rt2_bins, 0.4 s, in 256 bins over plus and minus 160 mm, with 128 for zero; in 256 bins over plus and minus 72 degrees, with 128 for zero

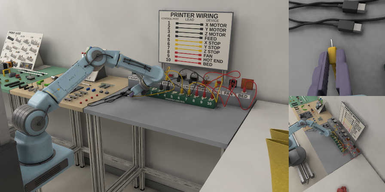R 623 -146 876, -5 74 -67, 100 7 0, 12. Base. Camera -639 -989 1419, 80 49 -34, 52 -86 -1

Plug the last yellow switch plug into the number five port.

0 134 110 155 111 95 145 255 128 128 128
